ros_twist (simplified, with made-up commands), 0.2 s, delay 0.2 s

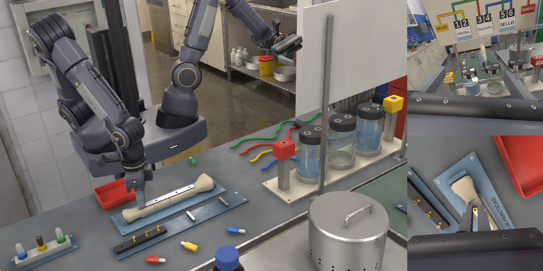R 421 -164 52, 0 0 -100, -89 45 0, 8. L 318 544 299, 100 -4 -8, -6 -96 -28, 110. Base. Camera 1340 -429 741, -78 41 -47, 51 86 -9

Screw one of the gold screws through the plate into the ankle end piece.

right_twist: {linear: {x: -0.002, y: -0.001, z: -0.005}, angular: {x: 0.00, y: 0.00, z: -2.09}}
right_gripper: {position: 0.000}
left_twist: {linear: {x: 0.000, y: 0.002, z: -0.001}, angular: {x: 0.00, y: 0.00, z: 0.00}}
left_gripper: {position: 0.110}
cmd_vel: {linear: {x: 0.000, y: 0.000}, angular: {z: 0.00}}
